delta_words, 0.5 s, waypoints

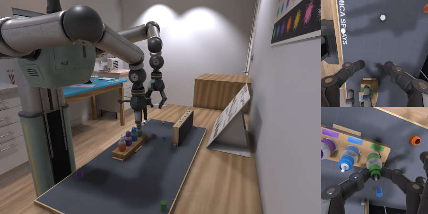R -94 334 805, 1 100 7, 0 -7 100, 13, tips 0 -15 143, 23 78 145, 0 16 145, -23 78 145. L -19 287 973, 0 100 -1, 92 0 -39, 30, tips 0 25 145, 23 -102 129, 0 -23 146, -23 -100 132. Base. Camera 440, 1 29 96, 100 -2 0

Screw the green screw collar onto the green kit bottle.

R left 2 down 4 near 1 cw 61 tipleft 1 close 13t500527485i500500500m500458473r500501499 L right 0 tipaway 0t500500500i500500500m500499500r500496496 B500500500
